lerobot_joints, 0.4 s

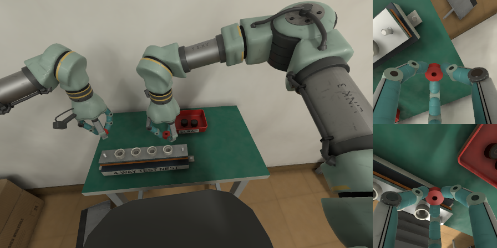R joints 109 10 -109 97 -99 87 -32, 464 6 86, 0 0 -100, -3 -100 0, 23, tips 0 -19 146, 16 10 146, -17 10 146. L joints 88 42 -80 100 -132 121 103, 508 223 84, 0 0 -100, 7 100 0, 22, tips 0 18 146, 17 -10 146, -16 -10 146. Torso joints 245. Base. Camera 106 -10 502, 68 -10 -72, -14 -99 0
{"right_j1.pos": 108.7, "right_j2.pos": 10.4, "right_j3.pos": -109.1, "right_j4.pos": 97.2, "right_j5.pos": -98.7, "right_j6.pos": 86.7, "right_j7.pos": -32.3, "right_grip.pos": 16, "right_thumb_x.pos": 0.0, "right_thumb_y.pos": -19.3, "right_thumb_z.pos": 146.1, "right_index_x.pos": 16.4, "right_index_y.pos": 9.8, "right_index_z.pos": 146.1, "right_middle_x.pos": -16.8, "right_middle_y.pos": 9.6, "right_middle_z.pos": 146.0, "left_j1.pos": 87.7, "left_j2.pos": 42.0, "left_j3.pos": -80.4, "left_j4.pos": 100.5, "left_j5.pos": -132.4, "left_j6.pos": 121.3, "left_j7.pos": 102.6, "left_grip.pos": 16, "left_thumb_x.pos": 0.0, "left_thumb_y.pos": 18.5, "left_thumb_z.pos": 145.8, "left_index_x.pos": 17.2, "left_index_y.pos": -10.1, "left_index_z.pos": 146.4, "left_middle_x.pos": -16.4, "left_middle_y.pos": -9.5, "left_middle_z.pos": 145.7, "t1.pos": 245.1, "forward.pos": 0.0, "left.pos": 0.0, "turn_left.pos": 0.0}

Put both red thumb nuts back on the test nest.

{"right_j1.pos": 110.9, "right_j2.pos": 12.9, "right_j3.pos": -109.2, "right_j4.pos": 101.8, "right_j5.pos": -97.2, "right_j6.pos": 86.4, "right_j7.pos": -51.8, "right_grip.pos": 6, "right_thumb_x.pos": 0.0, "right_thumb_y.pos": -3.1, "right_thumb_z.pos": 137.9, "right_index_x.pos": -2.6, "right_index_y.pos": -3.2, "right_index_z.pos": 134.1, "right_middle_x.pos": 3.2, "right_middle_y.pos": -1.4, "right_middle_z.pos": 134.0, "left_j1.pos": 88.9, "left_j2.pos": 43.8, "left_j3.pos": -78.9, "left_j4.pos": 108.2, "left_j5.pos": -131.3, "left_j6.pos": 124.3, "left_j7.pos": 107.2, "left_grip.pos": 5, "left_thumb_x.pos": 0.0, "left_thumb_y.pos": 3.3, "left_thumb_z.pos": 138.3, "left_index_x.pos": -4.6, "left_index_y.pos": 2.7, "left_index_z.pos": 133.6, "left_middle_x.pos": 3.5, "left_middle_y.pos": 0.7, "left_middle_z.pos": 134.7, "t1.pos": 245.1, "forward.pos": 0.1, "left.pos": 0.0, "turn_left.pos": 0.0}
